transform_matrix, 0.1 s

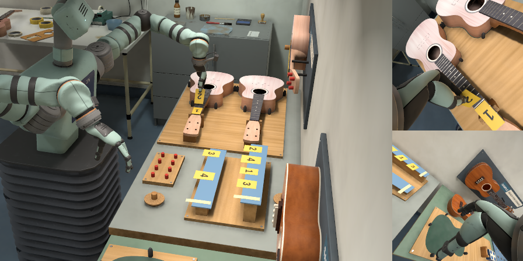R 381 -433 287, 0 0 -100, 97 -25 0, 81, tips 13 -10 103, 18 89 104, 3 90 105. L 448 400 132, 1 -57 -82, 1 -82 57, 0, tips 13 -32 104, 14 -42 105, 5 -37 58. Base. Camera 779 -1355 934, -17 86 -49, 98 20 2
right matrix: 0.255 0.967 0.003 0.381 0.967 -0.255 0.001 -0.433 0.002 0.002 -1.000 0.287; gripper: 0.081; thumb: 0.013 -0.010 0.103; index: 0.018 0.089 0.104; middle: 0.003 0.090 0.105
left matrix: 1.000 0.015 0.008 0.448 0.017 -0.819 -0.574 0.400 -0.002 0.574 -0.819 0.132; gripper: 0.000; thumb: 0.013 -0.032 0.104; index: 0.014 -0.042 0.105; middle: 0.005 -0.037 0.058
base: 0.000 0.000 0.000

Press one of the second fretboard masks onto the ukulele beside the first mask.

right matrix: 0.255 0.967 0.003 0.381 0.967 -0.255 0.002 -0.433 0.002 0.003 -1.000 0.287
left thumb: 0.015 -0.036 0.103; index: 0.014 -0.043 0.105; middle: 0.005 -0.037 0.059
